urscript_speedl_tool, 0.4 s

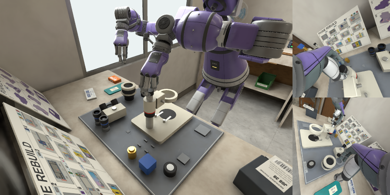R -117 296 820, -1 100 1, -10 1 -100, 54, tips 15 13 125, 23 82 125, 6 81 125, -10 40 66. L 9 305 509, -1 100 1, 47 -1 88, 30, tips 15 -24 125, 24 -70 126, 7 -69 125, -10 -40 66. Base. Camera 514, -1 55 83, 100 1 0

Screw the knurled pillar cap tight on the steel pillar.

speedl(in_tool([0.000, 0.000, 0.000, 0.00, 0.00, 0.00]), a=5) # right
rq_move(111) # right
set_thumb([0.000, 0.000, 0.000]) # right
set_index([0.000, 0.000, 0.000]) # right
set_middle([0.000, 0.000, 0.000]) # right
set_ring([0.000, 0.000, 0.000]) # right
speedl(in_tool([0.001, 0.000, -0.003, 0.01, 0.01, -1.14]), a=5) # left
rq_move(227) # left
set_thumb([0.003, -0.038, -0.012]) # left
set_index([-0.003, 0.020, -0.007]) # left
set_middle([-0.002, 0.016, -0.007]) # left
set_ring([0.000, 0.000, -0.008]) # left
set_base([0.000, 0.000, 0.000])
